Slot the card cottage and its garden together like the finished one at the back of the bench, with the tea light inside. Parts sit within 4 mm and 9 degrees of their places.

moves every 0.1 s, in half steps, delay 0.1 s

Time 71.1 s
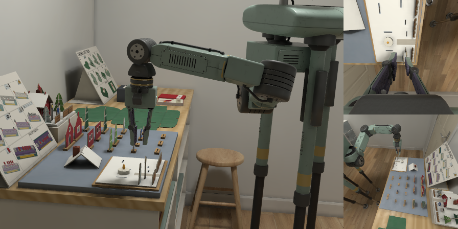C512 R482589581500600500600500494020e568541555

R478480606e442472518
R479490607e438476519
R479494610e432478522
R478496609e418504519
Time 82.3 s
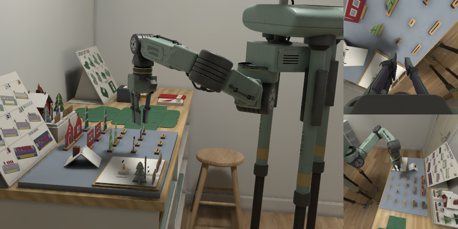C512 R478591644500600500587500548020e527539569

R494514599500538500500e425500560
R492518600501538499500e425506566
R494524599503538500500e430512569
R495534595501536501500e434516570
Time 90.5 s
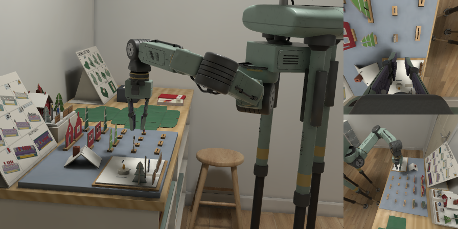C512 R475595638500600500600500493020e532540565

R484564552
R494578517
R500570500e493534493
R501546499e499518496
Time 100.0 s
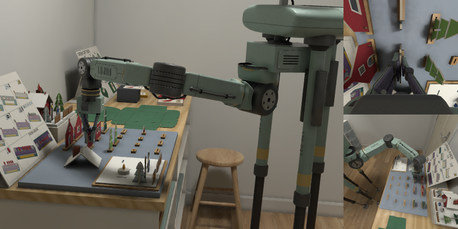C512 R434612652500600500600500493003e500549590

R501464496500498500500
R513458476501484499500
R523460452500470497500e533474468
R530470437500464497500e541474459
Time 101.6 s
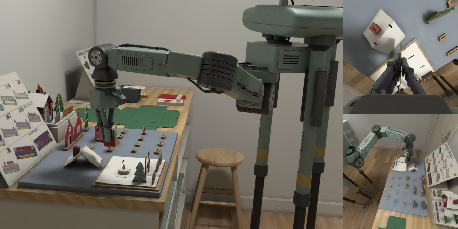C512 R456597608504600506564493576003e533539565

R532498432503460497500e555492479
R532502435503462497500e554498481
R532504435503462497500e551516478
R532508435501462499500e548532475
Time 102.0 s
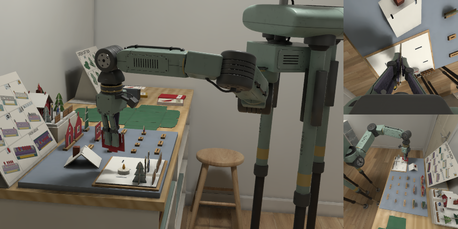C512 R462597594504600509540490591003e545537561

R532514435501460499500
R529528441501464499500
R526542446501466499500
R517548466501480499500
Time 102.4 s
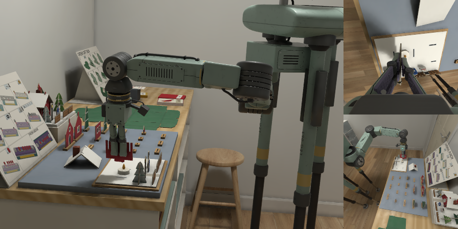C512 R469601581502599511514488598003e555542556

R506544486501492501500
R500526497e503508497
R500508500500500500500
hold
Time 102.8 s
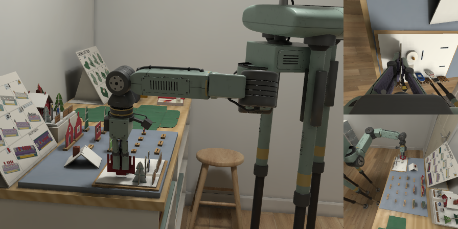C512 R470609577500599512507488599003e559547554

hold
R501508501
R501514501
R501512499497498500500
R500504494
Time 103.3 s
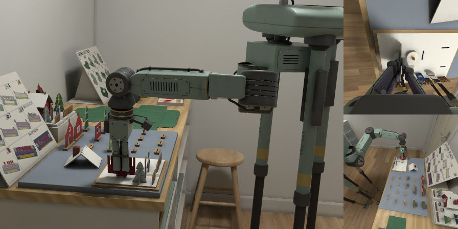C512 R470610578501599513507487599003e559547554

R499504490
R499506490
R500506497490500501500
R501504504482500501500
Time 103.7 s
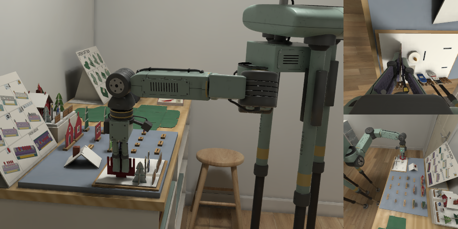C512 R470611576501599512506488599003e559547554

R500504506482500501500
R499506507489500500500
R500506506494500500500
R501506504
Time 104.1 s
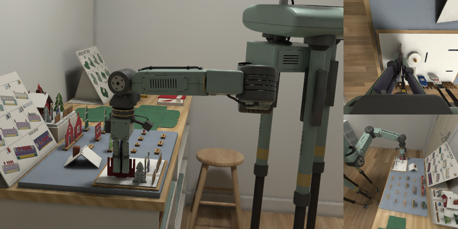C512 R470611578500600501506499600003e558544555

R500504503
hold
hold
R500502503501500499510
R500502503501500499508
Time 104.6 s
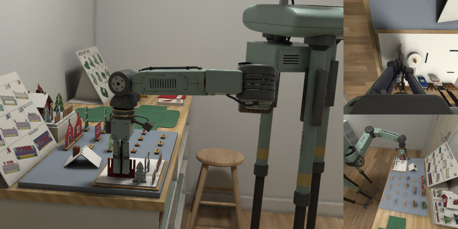C512 R470612578500600499506501600003e558544555

R500502500
hold
hold
hold
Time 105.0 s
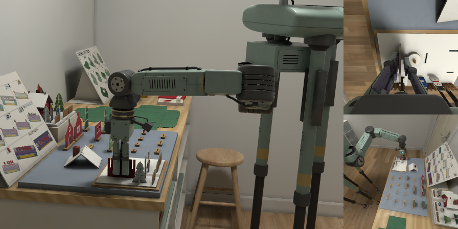C512 R470612578500600500506500600014e557544555

R500482500500500500506e501484504
R500458500e504474507
R499428501e506462511
R497410508500504500500e499480507
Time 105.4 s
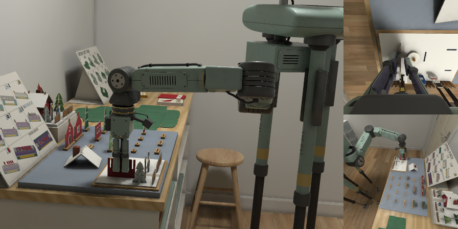C512 R470608578500600500506500600020e558541556

R488416534500516500500e479498504
R478442563500528500500e459498510
R471464585500538500500e445492515
R468478590500540500500e440490519
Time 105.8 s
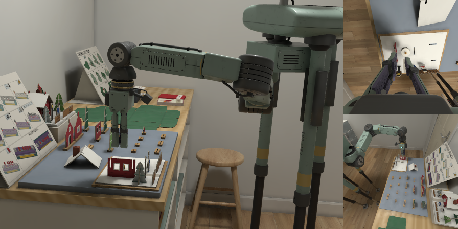C512 R468592585500600500517500599020e554538558

R471490587500538500500
R470494589500540500500
R470498589500540500500
R470500589501540499500e433500529
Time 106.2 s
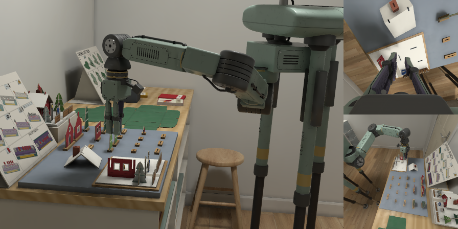C512 R462589603500600499544501590020e541538562

R470502586501538499500e436500532
R470502589501538501500e436502535
R471504587501538501500e436506538
R470506586501540501500e437506542
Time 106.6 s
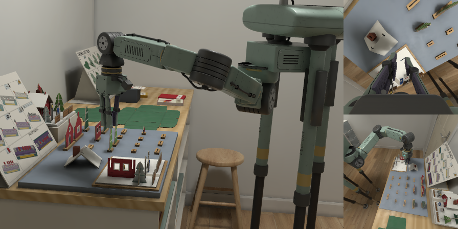C512 R455589622500600500568500573020e527538569

R470506586500540500500e437510545
R471506587500538500500e439510549
R471506587501538501500e440508553
R470508589501540501500e442508558
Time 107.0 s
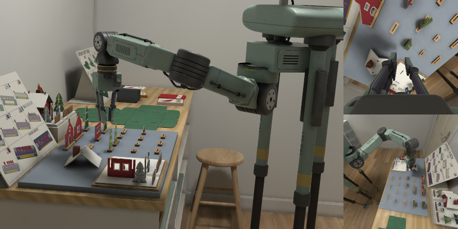C512 R449590641500600500586500551020e513539579

R470508589501540501500e443508562
R470510589500540500500
R470510586500538500500
R471514587501538501500
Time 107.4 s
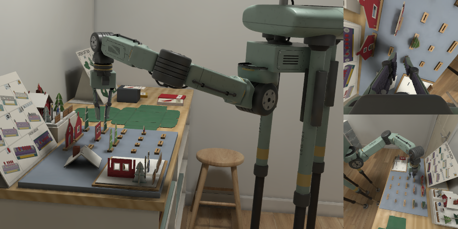C512 R442592659500600500597500524020e501541592

R471522585501536501500e460512568
R474534576501534501500
R483562548500522503500
R494584517
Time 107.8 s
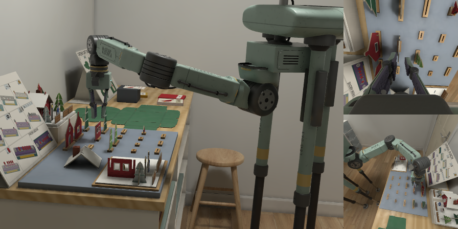C512 R436597677501600500600499497020e492545607

R500578500e496536490
R500552497e499518493
R501524499e500510494
hold
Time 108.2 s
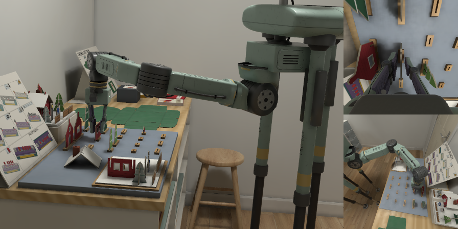C512 R436611679500600500600500493020e490552607

R500500500
hold
R500500500500500500480
hold
hold
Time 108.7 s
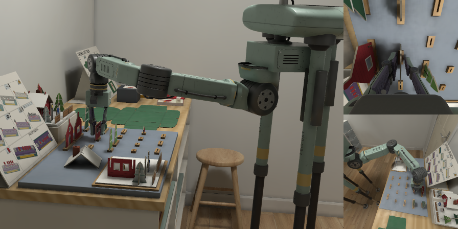C512 R436612680499600500600501493020e490553607

hold
hold
hold
R500498500
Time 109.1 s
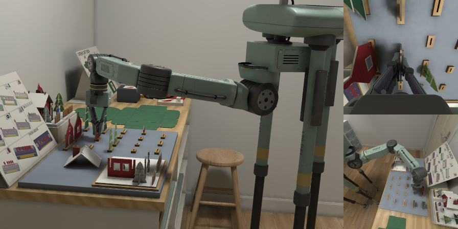C512 R436612679500600500600500493003e490553607

R500482500
R500462497500498500500
R506438486501492499500
R514422469500484497500e519456482
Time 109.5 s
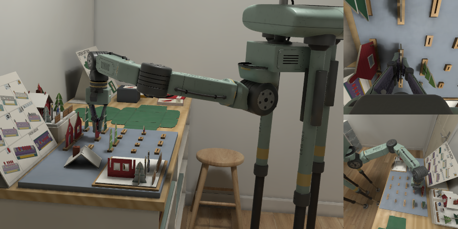C512 R436609679499600500600501494003e490552607

R520426449500474497500e530456462
R527442437500466497500e534464452
R529460430501462496500e539474445
R530474431500464494500
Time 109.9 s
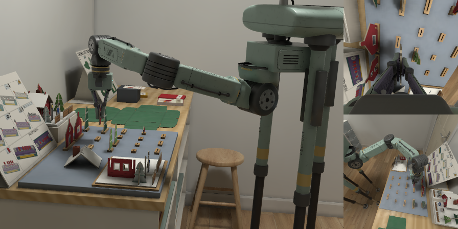C512 R440594670500600501599499512003e496543599

R530484431500462494500
R530490431500462497500
R530494428500462497500e547492445
R529498430501464496500e550490448
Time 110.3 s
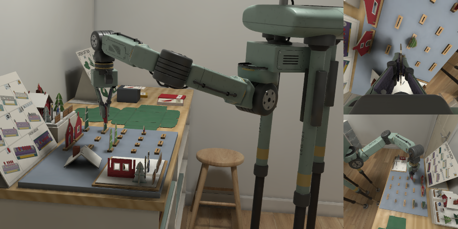C512 R446590655503600502592497539003e505541587

R529502430501462496500e553490451
R530504431501462496500
R530504431501462496500
R529506430503464497500
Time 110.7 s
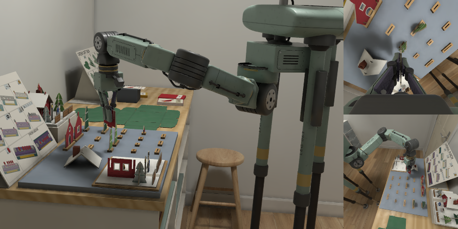C512 R452590640504600504578495562003e516539577

R529508430501464499500e560498458
R530508431500462497500e561496462
R530508431503462497500e561500465
R529512430503462497500e562504467
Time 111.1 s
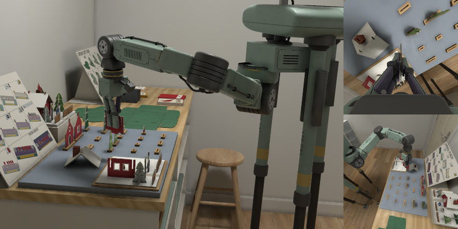C512 R459591625504600506558492581003e528540567

R529516430503462497500e564506468
R530518431501462499500e564508471
R529522430501462499500e565510472
R529528430503464497500e562514475
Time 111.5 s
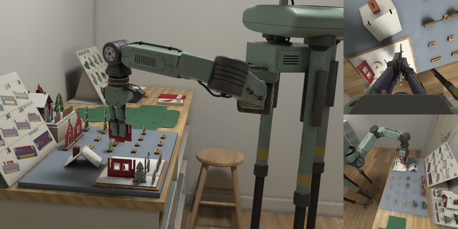C512 R465594611503599510533490594003e542541560

R527542437504466499500e557520478
R523554446501470499500e551524481
R514552466500482500500e530522488
R504542487e510520493
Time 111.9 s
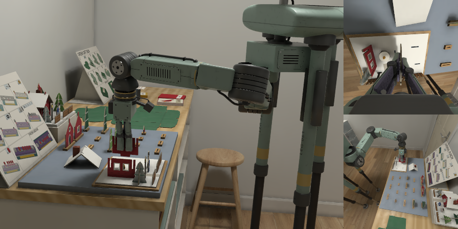C512 R471603597501599513509487599003e554545556

R499524499e499508499
hold
hold
hold
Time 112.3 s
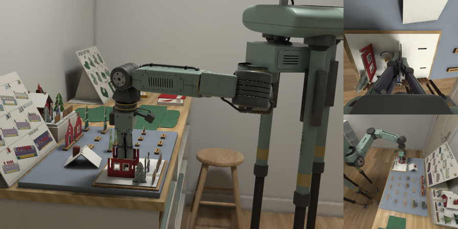C512 R471609596501599512507488599003e555548555

hold
R501506499
R503512497499500501500
R501512496
